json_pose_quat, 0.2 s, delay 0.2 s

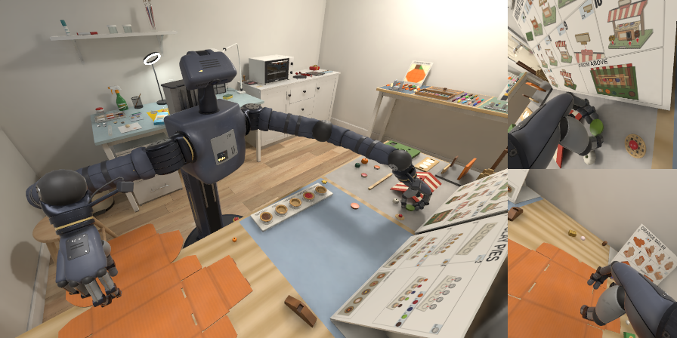R 311 -519 171, 0 1 -100, 93 -37 0, 39, tips 15 20 125, 23 74 126, 6 74 126, -10 40 66, -21 39 60. L 775 342 16, 0 0 -100, -84 -55 0, 27, tips 15 -23 125, 24 -66 125, 6 -65 125, -10 -40 66, -21 -39 60. Base. Camera 701 -494 621, -54 62 -57, 76 64 -3
{"right": {"position": [0.311, -0.519, 0.171], "rotation": [0.002, -0.829, -0.560, -0.003], "gripper": 0.039, "thumb": [0.015, 0.020, 0.125], "index": [0.023, 0.074, 0.126], "middle": [0.006, 0.074, 0.126], "ring": [-0.010, 0.040, 0.066], "little": [-0.021, 0.039, 0.060]}, "left": {"position": [0.775, 0.342, 0.016], "rotation": [0.001, 0.879, -0.476, -0.001], "gripper": 0.027, "thumb": [0.015, -0.023, 0.125], "index": [0.024, -0.066, 0.125], "middle": [0.006, -0.065, 0.125], "ring": [-0.010, -0.040, 0.066], "little": [-0.021, -0.039, 0.060]}, "base": [0.000, 0.000, 0.000]}

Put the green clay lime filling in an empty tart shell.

{"right": {"thumb": [0.015, 0.019, 0.125], "little": [-0.021, 0.039, 0.059]}, "left": {"position": [0.767, 0.334, 0.061], "rotation": [0.000, 0.865, -0.501, -0.001], "gripper": 0.011, "thumb": [0.016, -0.032, 0.123], "index": [0.024, -0.065, 0.124], "middle": [0.006, -0.063, 0.125], "ring": [-0.010, -0.040, 0.061], "little": [-0.021, -0.039, 0.056]}}
